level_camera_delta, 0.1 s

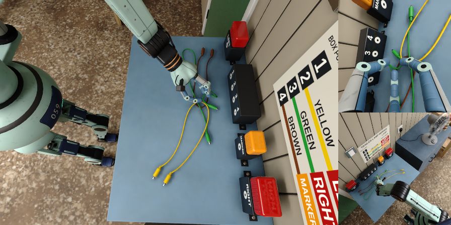R 125 579 315, 68 64 -37, -56 77 30, 26, tips 0 -21 147, 18 10 147, -18 10 146. Base. Camera 628, 0 92 39, 100 0 0

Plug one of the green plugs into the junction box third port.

R505503495499500499501t500500500i500500500m500500500 B500500500
